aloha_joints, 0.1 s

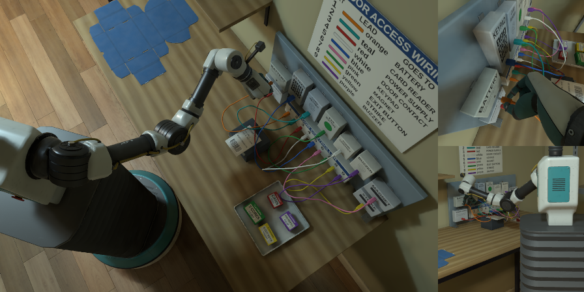R joints 42 30 66 -12 -93 126, 544 -600 163, 57 -21 -79, -62 -74 -26, 2, tips 16 35 124, 16 58 125, 7 45 62, -11 43 56, -22 42 51. Torso joints 387. Base. Camera -108 -664 1216, 33 15 -93, 29 -95 -5
[0.732, 0.522, 1.147, -0.210, -1.628, 2.203, 0.02, 0.016, 0.035, 0.124, 0.016, 0.058, 0.125, 0.007, 0.045, 0.062, -0.011, 0.043, 0.056, -0.022, 0.042, 0.051, 0.387, 0.000, 0.000, 0.000]

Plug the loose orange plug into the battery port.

[0.738, 0.521, 1.138, -0.213, -1.626, 2.205, 0.00, 0.017, 0.046, 0.120, 0.018, 0.047, 0.120, 0.007, 0.045, 0.062, -0.011, 0.043, 0.055, -0.021, 0.041, 0.052, 0.387, 0.000, 0.000, 0.000]
